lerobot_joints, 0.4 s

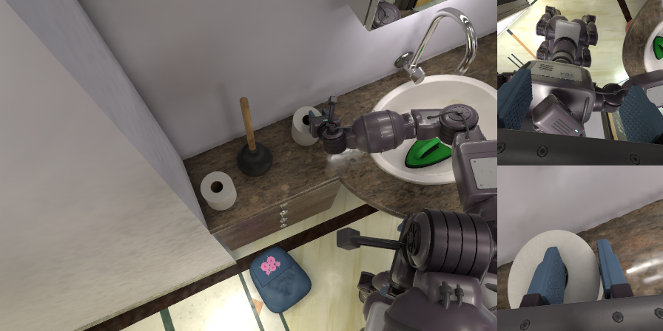R joints 36 74 -38 98 16 -78 -79, 646 -565 107, 50 -68 -54, -84 -54 -9, 36. L joints 160 42 -89 79 -30 106 -104, 385 -53 676, 0 0 -100, 0 -100 0, 94. Torso joints 219. Camera 530 89 1296, 21 -31 -93, -92 -38 -8
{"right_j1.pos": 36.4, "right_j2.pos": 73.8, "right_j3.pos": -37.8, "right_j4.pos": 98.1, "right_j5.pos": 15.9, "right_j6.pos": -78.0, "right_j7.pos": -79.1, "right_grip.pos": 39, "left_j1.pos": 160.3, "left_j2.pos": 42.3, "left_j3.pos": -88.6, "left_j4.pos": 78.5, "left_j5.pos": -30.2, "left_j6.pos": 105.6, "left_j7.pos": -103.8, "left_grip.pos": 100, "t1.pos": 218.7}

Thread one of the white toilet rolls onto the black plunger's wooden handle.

{"right_j1.pos": 37.2, "right_j2.pos": 74.3, "right_j3.pos": -37.6, "right_j4.pos": 99.2, "right_j5.pos": 16.5, "right_j6.pos": -79.1, "right_j7.pos": -80.1, "right_grip.pos": 29, "left_j1.pos": 160.4, "left_j2.pos": 42.4, "left_j3.pos": -88.6, "left_j4.pos": 78.5, "left_j5.pos": -30.2, "left_j6.pos": 105.6, "left_j7.pos": -103.8, "left_grip.pos": 100, "t1.pos": 218.7}
